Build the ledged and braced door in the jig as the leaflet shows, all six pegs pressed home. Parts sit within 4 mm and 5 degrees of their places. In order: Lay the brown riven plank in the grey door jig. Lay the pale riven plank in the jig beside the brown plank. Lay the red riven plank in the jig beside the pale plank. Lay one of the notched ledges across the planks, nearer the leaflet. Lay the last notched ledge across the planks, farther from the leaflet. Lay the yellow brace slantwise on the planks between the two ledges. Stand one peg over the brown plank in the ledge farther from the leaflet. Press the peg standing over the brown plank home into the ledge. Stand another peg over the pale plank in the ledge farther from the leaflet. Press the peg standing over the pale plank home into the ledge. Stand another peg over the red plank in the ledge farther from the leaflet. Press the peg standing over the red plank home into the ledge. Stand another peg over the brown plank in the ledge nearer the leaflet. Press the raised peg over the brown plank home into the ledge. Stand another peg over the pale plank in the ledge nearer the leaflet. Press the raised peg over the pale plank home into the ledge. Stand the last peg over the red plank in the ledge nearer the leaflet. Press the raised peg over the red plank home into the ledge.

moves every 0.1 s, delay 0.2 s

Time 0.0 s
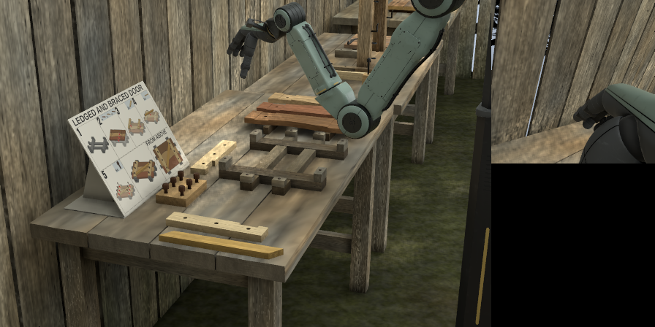C521 R490635821456589516473470592115t519487648i527625649m505626650r484626645e575660757

hold
Rm500498500
Ri497500500m500477498r500488501
Ri495500500m501448482r500451492
Ri493500499m502437455r502430465
Rm502455450r503442438
Rm502482466r503475446
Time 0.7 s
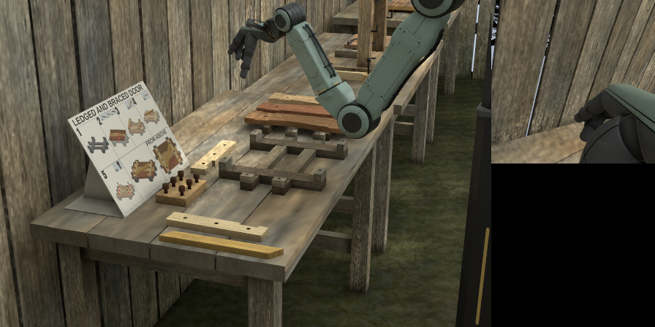C521 R490635821456589516474470592091t519487648i522623649m506571629r483574634e575660757

Rr501496472
Rm500499493r500500492
Rm500500494
R503500498m500500496
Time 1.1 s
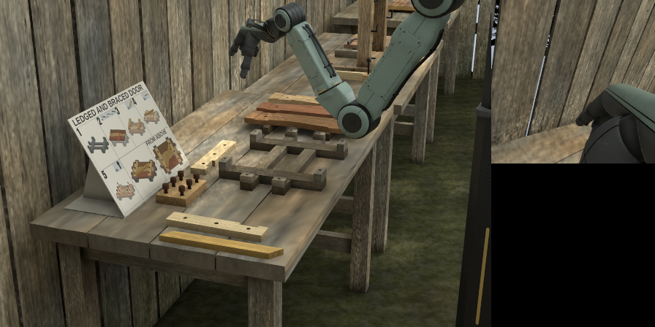C521 R490635821456589516474470592081t520487647i520621650m508553594r487549581e575660757

R508500494
R515500490
R521500485
R525500483
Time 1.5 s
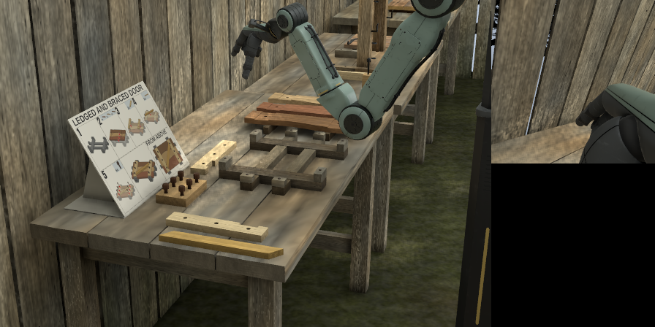C521 R494635818456588516474470592081t520487647i520621650m508553590r487548580e578662755

R525500483
R522500485
R516500489
R508500494
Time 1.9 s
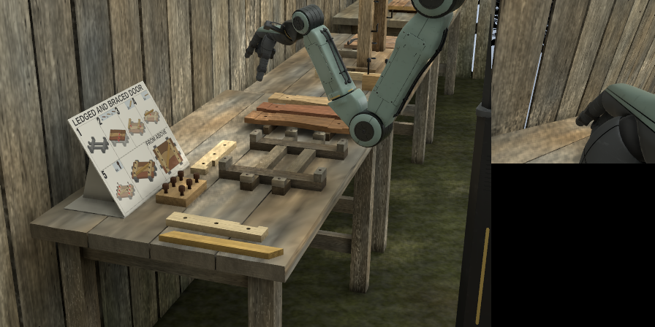C521 R505635811456588516474470592081t520487647i520621650m508553590r487548580e584666751

R502501498
hold
R500500500
hold
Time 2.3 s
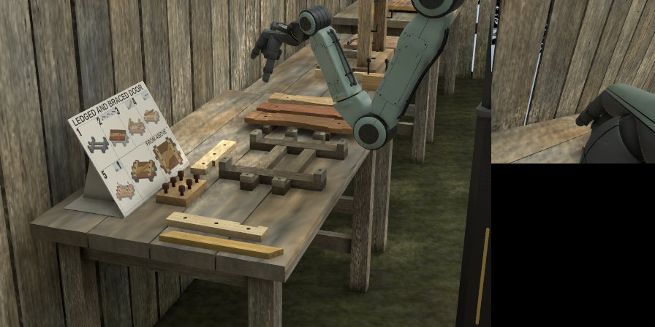C521 R507635809456588516474470592081t520487647i520621650m508553590r487548580e586666750

B500500501
B500500504
B501500509
B502500515
B502500519
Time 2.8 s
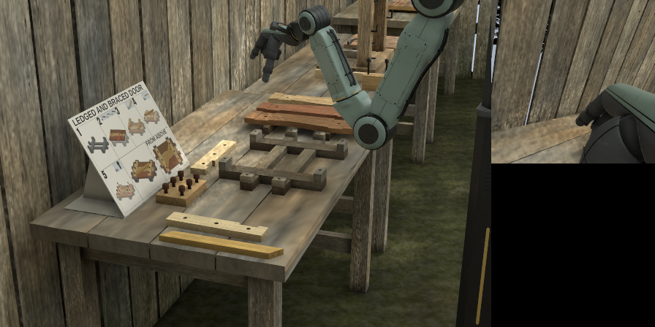C521 R506635808456588515472470591081t520487647i520621650m508553590r487548580e585666750

B502500523
R500500499 B502500527
B503500531
B503500534
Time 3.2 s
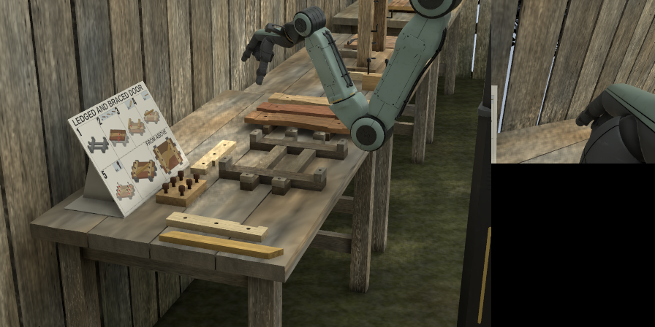C521 R499635799455589512466470589081t520487647i520621650m508553590r487548580e582666746

B504500538
B504500542
B504500546
R500500499 B504500550
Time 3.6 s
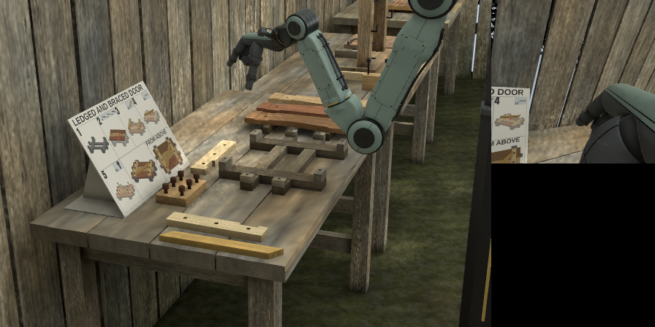C521 R488635781454589506454470584081t520487647i520621650m508553590r487548580e579666741

B505500553
B506500555
B506500557
B506500560
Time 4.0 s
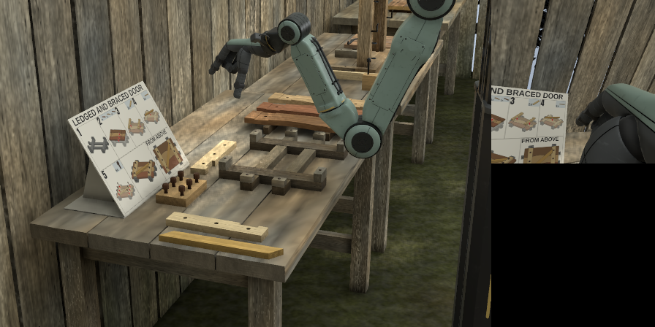C521 R480635759453589500443470576081t520487647i520621650m508553590r487548580e574666732

R500499499 B506500562
B506500564
B506500566
B506500568
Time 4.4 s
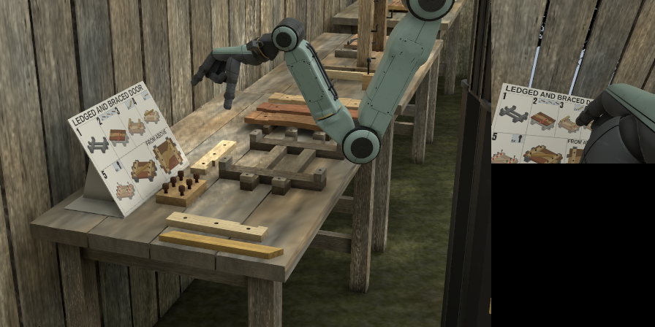C521 R473635730454589491429470564081t520487647i520621650m508553590r487548580e571666721

B506501569
B507501569
B507501569
B507501569
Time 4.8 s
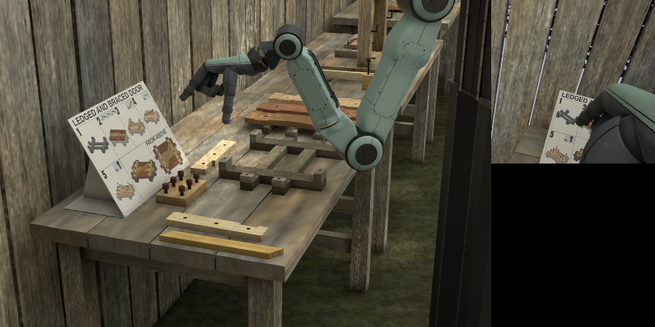C521 R473635696457589481417470547081t520487647i520621650m508553590r487548580e570666708

B507501570
B506501569
B506501569
B506501567
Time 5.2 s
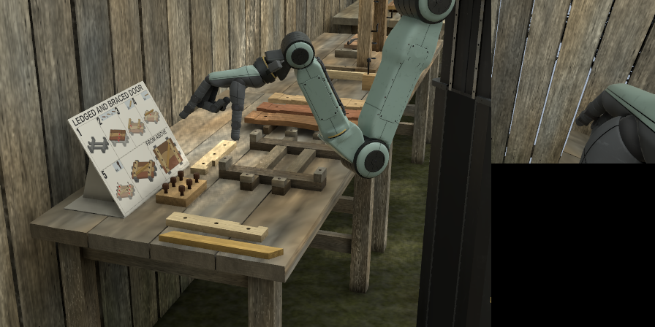C521 R479635662463589472409470528081t520487647i520621650m508553590r487548580e572666696

B507501565
B506501564
B506501563
B506501561
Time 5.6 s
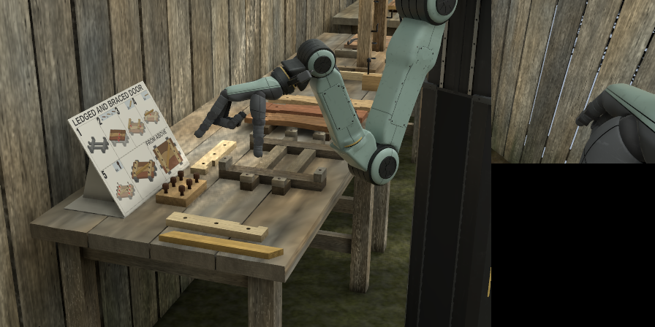C521 R493635633469589465405470509081t520487647i520621650m508553590r487548580e576666684

B506501558
B505501555
B504501553
B504501550
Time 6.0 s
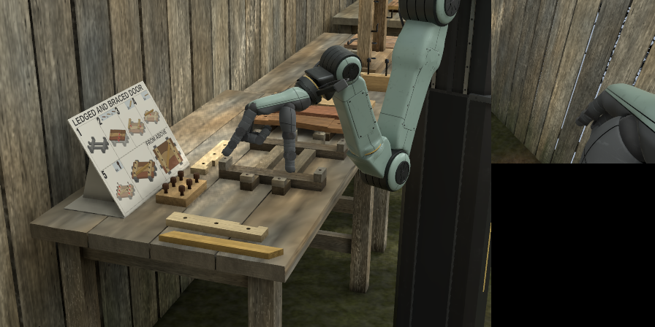C521 R511635606477589460405470490081t520487647i520621650m508553590r487548580e582666675

R500500501 B504501547
B504500543
B504500539
B504500536
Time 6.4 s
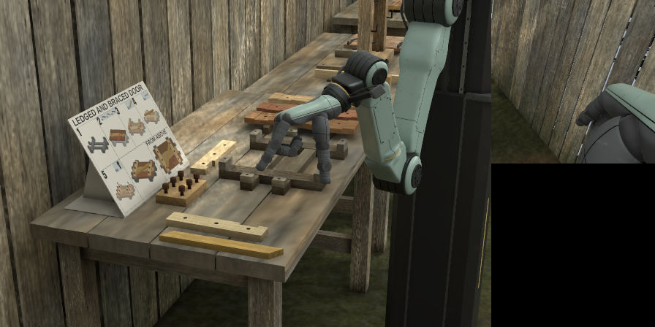C521 R525635592482589457407470478081t520487647i520621650m508553590r487548580e588666669

B503500532
B502500528
B502500524
R499499501 B502500520
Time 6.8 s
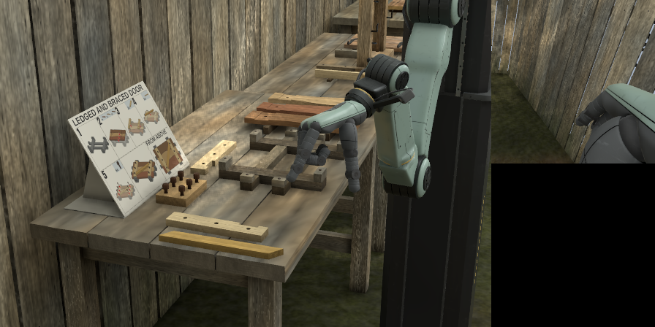C521 R538635582486589456410470468081t520487647i520621650m508553590r487548580e592666665

B501500516
R499500500 B500500511
B500500506
hold
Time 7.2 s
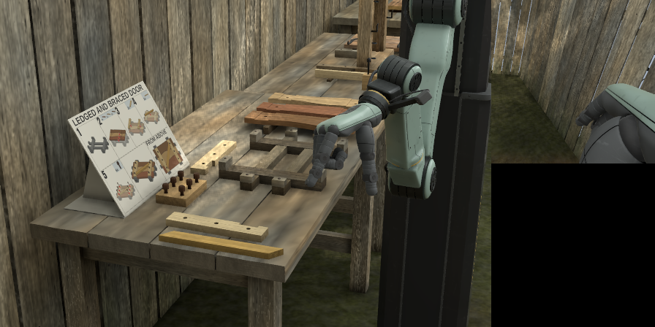C521 R544635578489589455412470464081t520487647i520621650m508553590r487548580e594666663

B497500499
B491500496
B485500494
B479501493
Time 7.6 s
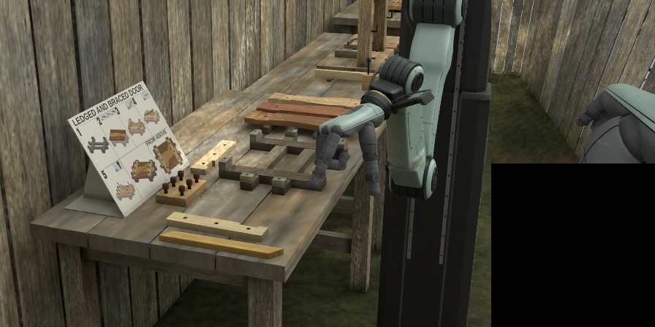C521 R544635579489589455412470464081t520487647i520621650m508553590r487548580e595666664

B473501492
B468500492
B464500491
B460501486
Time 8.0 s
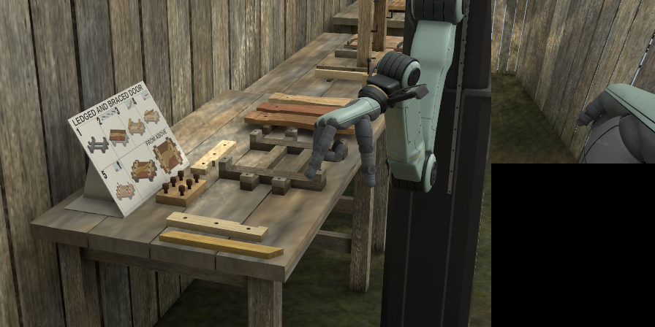C521 R545635593487589455411470467081t520487647i520621650m508553590r487548580e598666676

B455501483
B451501483
B448501482
B445501480
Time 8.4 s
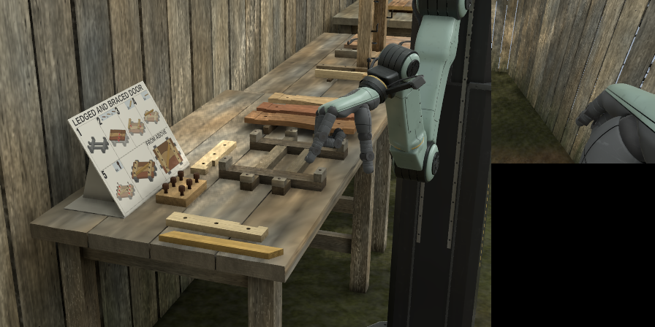C521 R546635615485589456409470471081t520487647i520621650m508553590r487548580e603666695

R500500501 B442501479
B439501478
B438502477
B437502476
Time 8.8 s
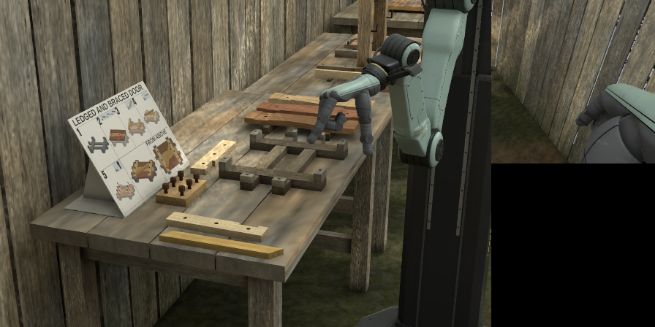C521 R549635644482589457407470477081t520487647i520621650m508553590r487548580e612666720

B436502478
B436501478
B437501478
B438502477
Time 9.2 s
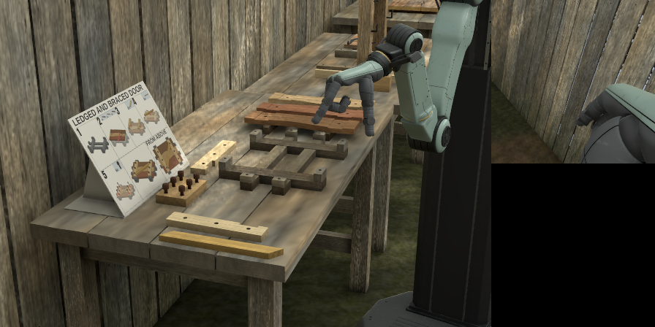C521 R555635676479589458406470484081t520487647i520621650m508553590r487548580e624666747

B439502477
B441501480
B443501481
B446501480
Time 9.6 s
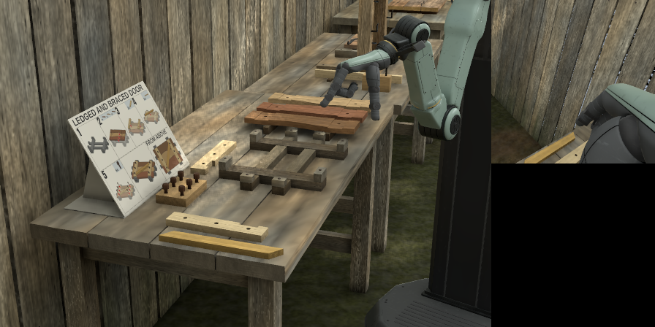C521 R563635705476588460405470491081t520487647i520621650m508553590r487548580e636666772

B449501481
R500500499 B453501483
B457501485
B462501487
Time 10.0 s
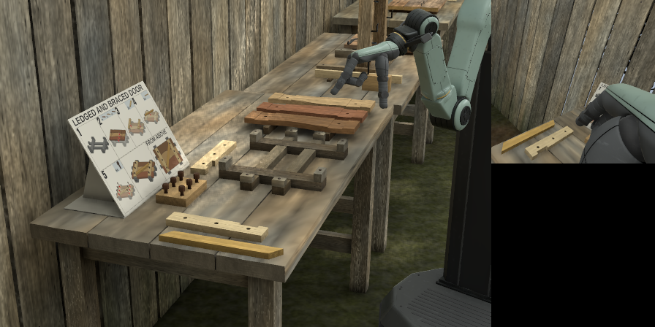C521 R573635733473588462405470498081t520487647i520621650m508553590r487548580e648666792

B466501489
R499501499 B471500491
B477500494
B483500494
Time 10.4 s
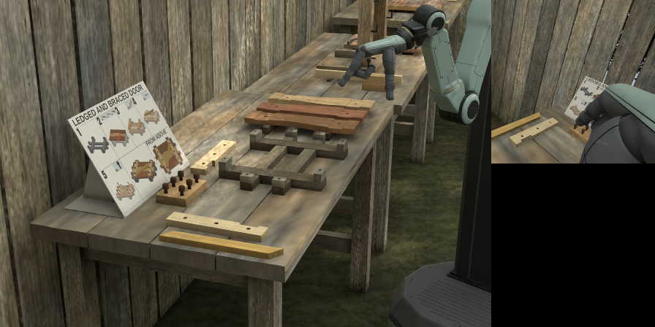C521 R578635746472588463405470501081t520487647i520621650m508553590r487548580e657666805

B488500495
B493500497
hold
hold
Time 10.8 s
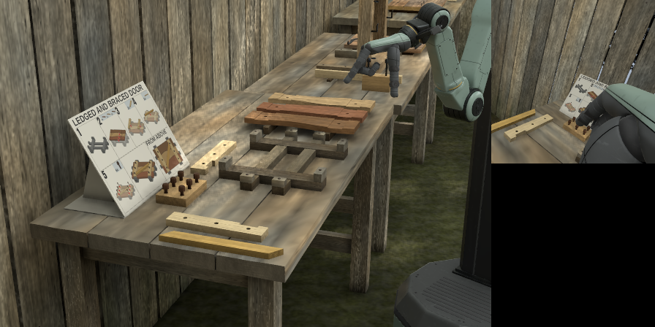C521 R581635751472588463405470502081t520487647i520621650m508553590r487548580e661666809

hold
R498503507500503500500t500503501i500498500 B500500500
R497506516499506499500t500506501i500496500
R495509526499510498500t500509501
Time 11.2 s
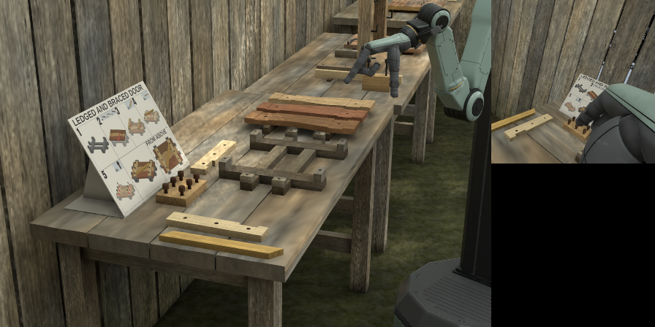C521 R581636752471589464405470503079t520488648i520619650m508553590r487548580e661666810

R493513535499513498500
R491517540498516498500t500504500
R490518544498517498500
R490517546498518498500t500505501i500504499r500500499
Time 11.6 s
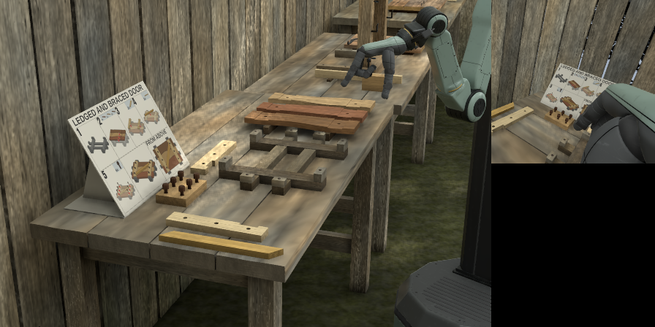C521 R578641767467589467406474522067t520497649i520612652m508553590r487548580e665669816

R490517545498518498500t500521502i500488502m500500497r500501497
R490518544498518499500t499500500i500507498m500499500r500501500
R489518545498518499500t500494499i500508498m500500501r500500501
R489518545498518499500i500510497
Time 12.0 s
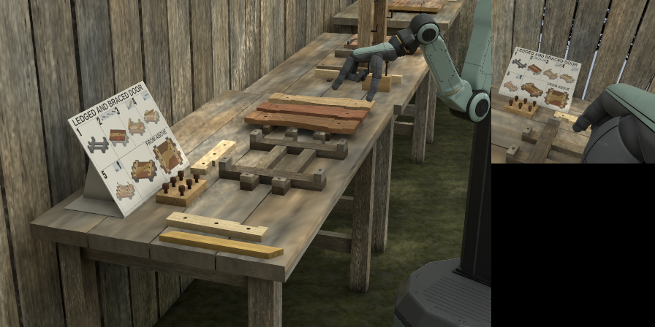C521 R572650790461588474416478551056t519505650i520609653m508552589r487549579e670671823

R490518545498518499500i499506498
R490518545497518499500
R490518544497518499500
R490518544498519500500t500512501i500497501m500500499r500500499
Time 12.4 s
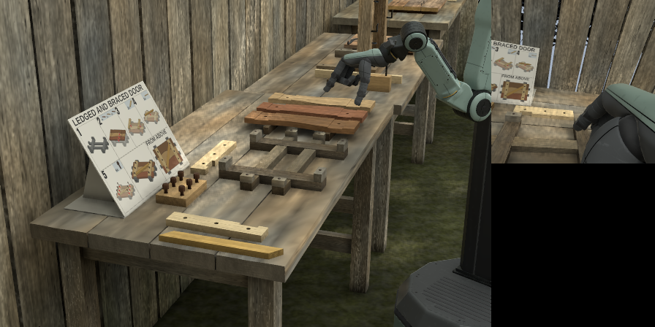C521 R568657808457588479431483570065t520498649i519611652m508553590r487548580e674672828

R489518544498519500500t501532500i501476502m500499496r500500497
R489518544498518500500t502549494i503457498r500500496
R489517544497518500500t500486499i500515497m500500501r500500501
R489517544497518501500i499529496r500500503
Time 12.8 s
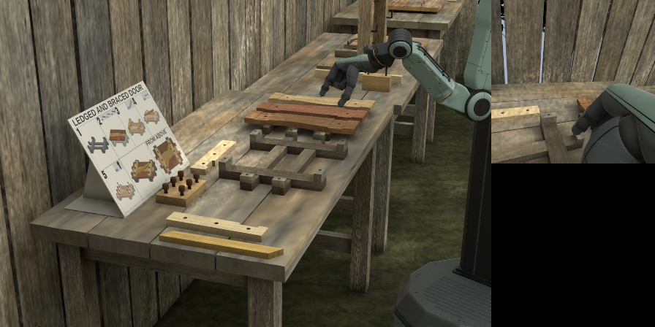C521 R563665828453588488452487587021t521529649i521586654m508552587r487549577e674672830

R489518544498518501500t499491501i499507498
R489518544498518501500t499521498i500474497m500500501
R489517544498518501500t500520499i500478499
R489517544498519502500t500504499i500495499
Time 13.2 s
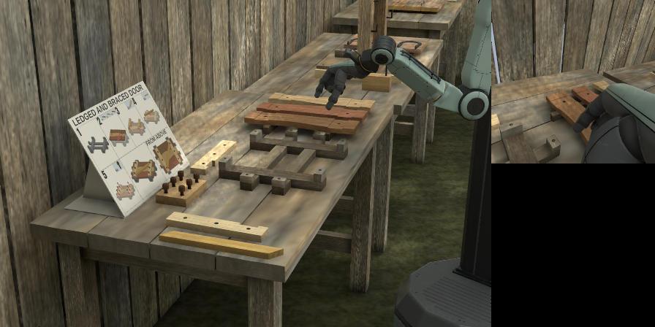C521 R557674851450587498481491598027t519524649i520588651m508552589r487549580e670671832

R489518544498519502500t500494500i500506500
R489518543498518502500t500491500i500509500
R489518543498518502500t500490500i500510500
R488519544498518502500t500489500i499511500
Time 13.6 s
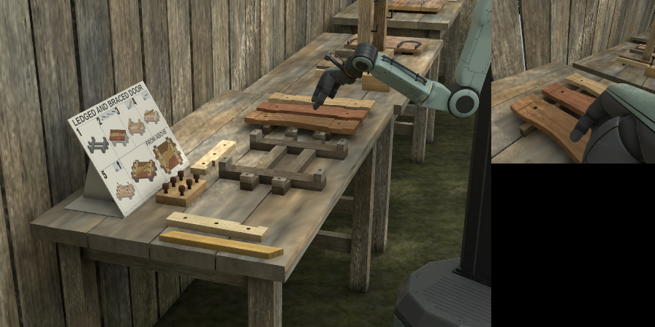C521 R553681868449585507506495600032t519521649i520592650m508552589r487549580e663670834

R489521543498518502500t500489500i500511500
R490523539499516502500t500489500i500511500
R491523533499514502500t500489500i500510500
R494520522499509501500t500491500i500508500
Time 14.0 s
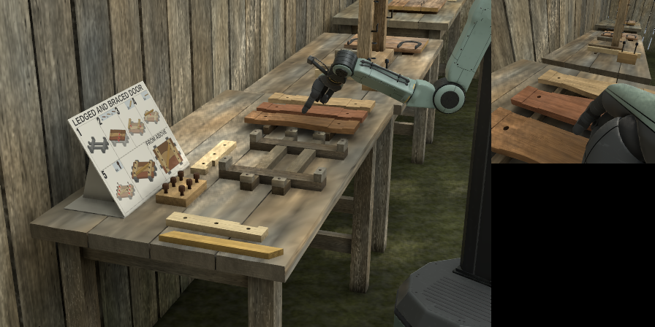C521 R548691888449584518531499595053t519507649i519606650m508552589r487549580e654667838

R496515511500505501500
R498508504
hold
hold
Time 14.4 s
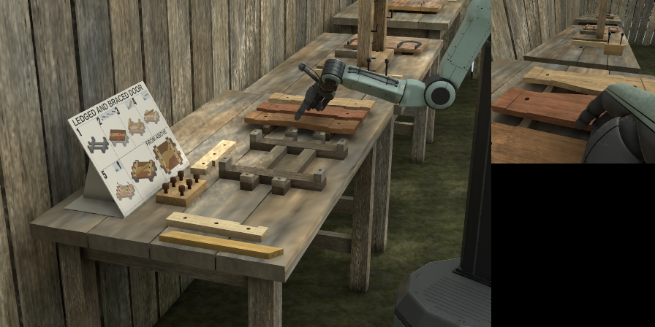C521 R546698894450584522540500591066t519498649i519614650m508552589r487549580e650665840

hold
R500500500
R500503500
R501508501
R501511501
R500511501
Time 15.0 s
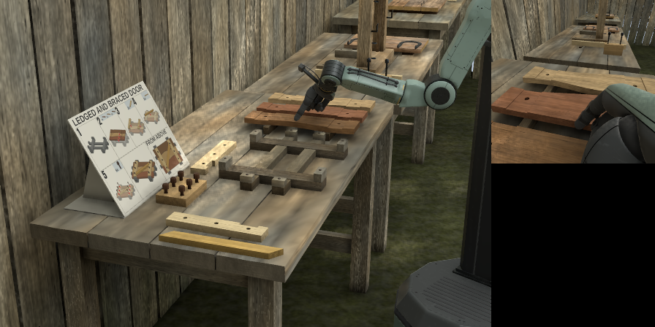C521 R546699894450584522540500591066t519498649i519614650m508552589r487549580e650666840

R500509500
R501508500
R500506500t500501500i500499500
R500504500t500505500i500495500
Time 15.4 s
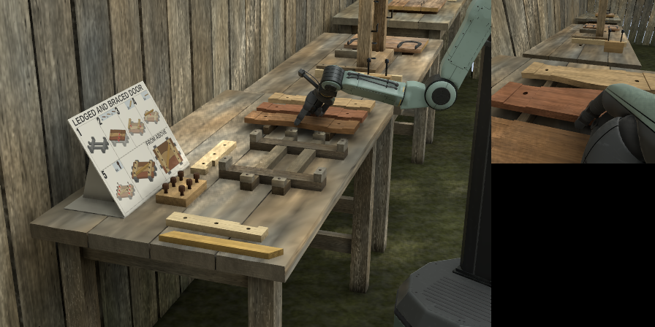C521 R546704895450584522540500591066t519498649i519614650m508552589r487549580e650666840

Rt500508500i500492500
Rt500510499i500491499
Rt500509499i500491499
Rt500500499i500501500
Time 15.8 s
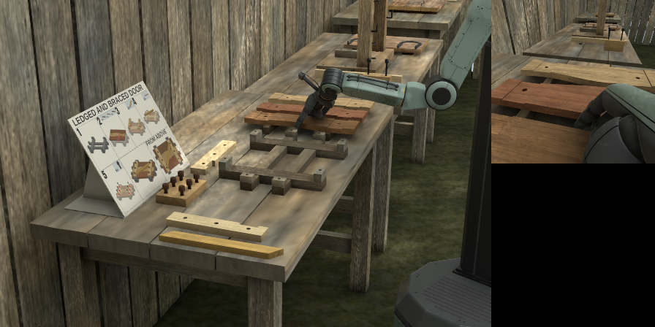C521 R546705895450584522540500591056t519505649i519608650m508552589r487549580e651666840

Rt501507501i501492501m500500498r500500498
Rt501518500i502482500m500500496r500500496
Rt501525499i502474499
R500497500m500500496r500500496
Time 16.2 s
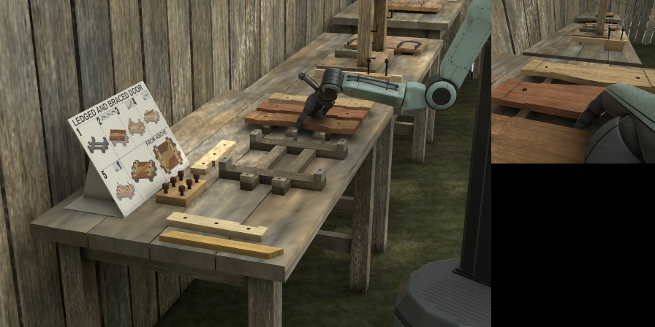C521 R546705895450584522540500591052t520508649i520605650m508552587r487549578e651666840

R500491499t501527498i502473498m500500496r500500497
R498484496500498500500m500500496r500500497
R495479491500494500500m500500496r500501497
R492479485500490500500t503528498m500500496r500501497
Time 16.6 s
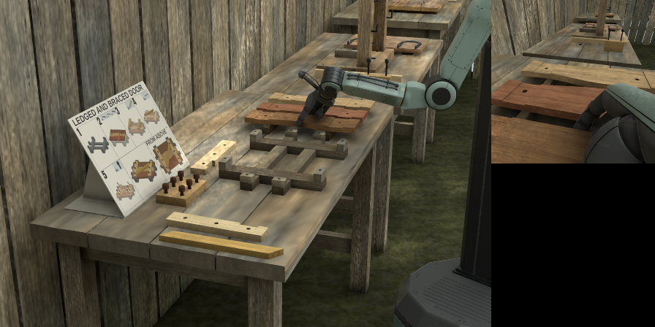C521 R546702894450584521539500592051t518508649i520604650m508552582r487549573e650666840

R489484479500487500500
R487489475500484500500m500501497r500501497
R485492473500482500500
R484494472500482501500
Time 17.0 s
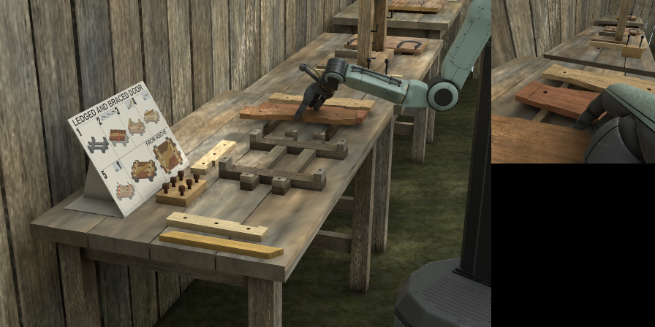C521 R541695885447584511520500598051t519508649i520604650m508553578r487550570e652666838

R484496472500481501500m500501499r500501499
R484497471500481500500
R483497471500481500500
R483497472499481501500
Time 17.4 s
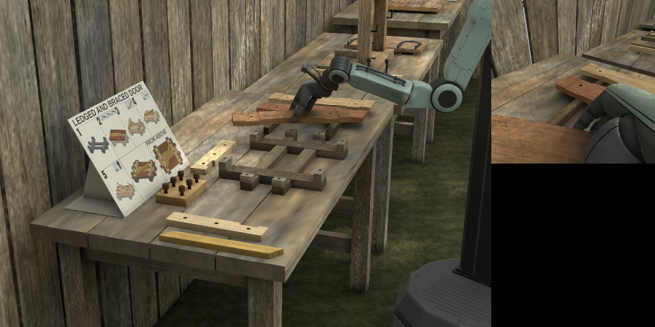C521 R533693871446584496492499600052t519508649i520604650m508554576r486551568e654667837

R484497472499481501500
R484497472500482500500
R483497472500482500500
R482498472499481501500
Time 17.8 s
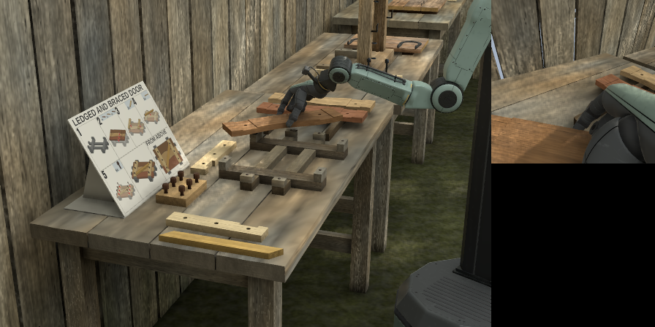C521 R525692856450584479461499592052t519508649i520604650m508554576r486551568e653667836

R482498472499481501500
R483497472499481500500t504527498
R483497471500481500500
R482497471500482501500
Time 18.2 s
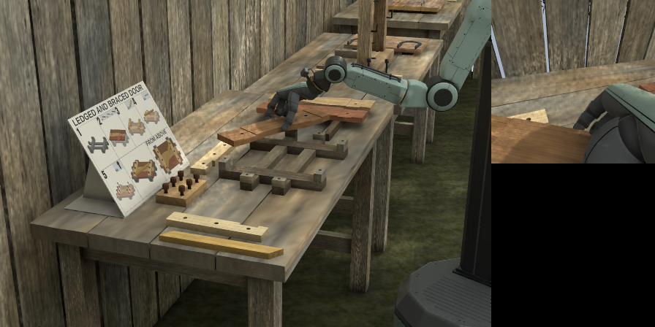C521 R518692844457584467439500579052t519508649i520604650m508554576r486551568e648665837

R482498471499482500500
R482498472499482500500
R483499474499483500500
R486502477499485500500
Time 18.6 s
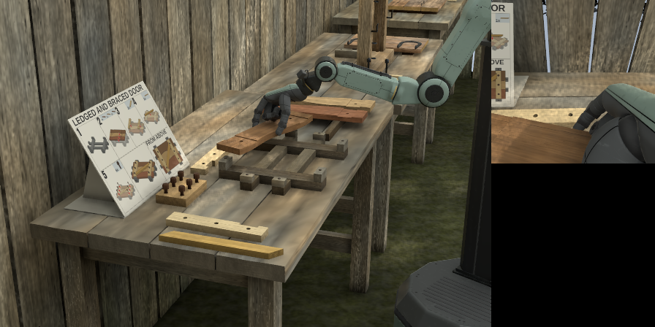C521 R511692830468584456419500559052t520508649i520604650m508554576r486551568e641661837

R488503481499488501500
R491505487500491501500
R496509493500495500500
R499508498
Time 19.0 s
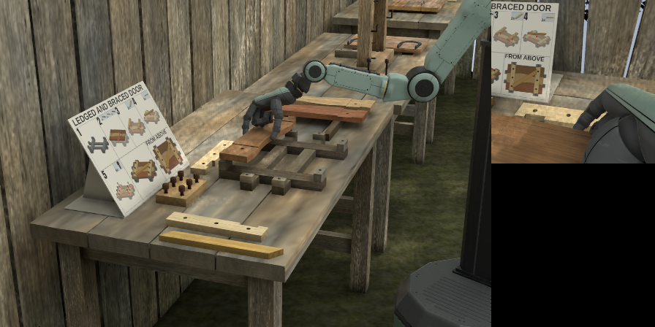C521 R506694821477584451409500542052t520508649i519604650m508554576r486551568e634657837

R500504500
hold
hold
hold
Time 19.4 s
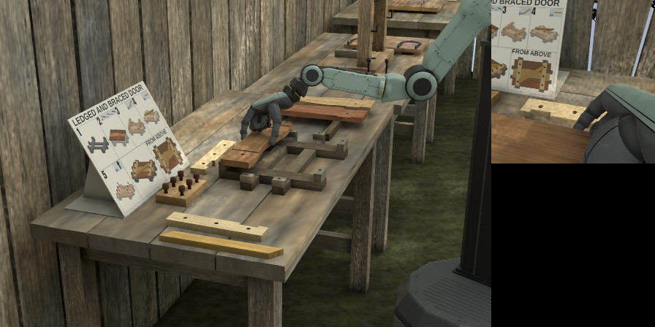C521 R505696821478584450409500541052t520508649i519604650m508554576r486551568e633657837

R503503501500499500500
R504506501
R503509501
R501510501
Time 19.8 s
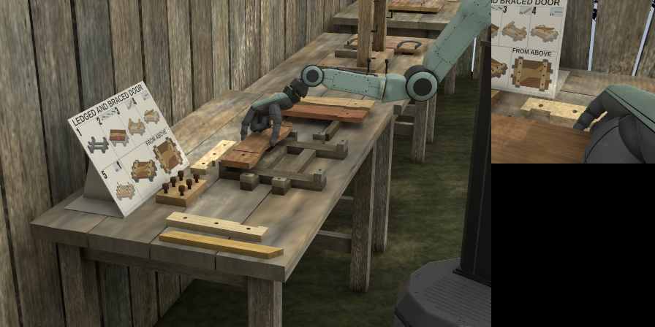C521 R506698821478584450408500540052t520508649i519604650m508554576r486551568e634657837

R500510500
R500509500t501528497
R501507500
R501506500t501521499i501480499
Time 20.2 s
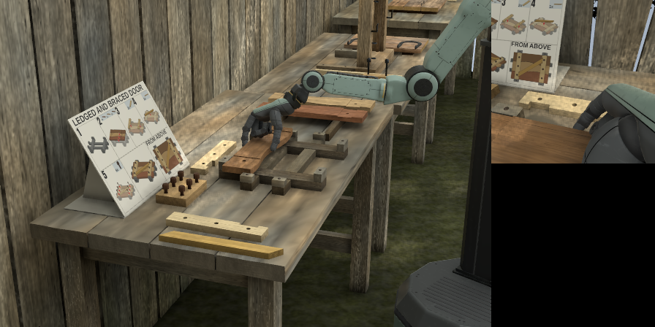C521 R506704821478584450408500540052t519508649i519604650m508554576r486551568e634658837

Rt501507500i500493500
R500500500t501499500i501500500
Ri501500500
Rt500499500i500500501
Ri500501500
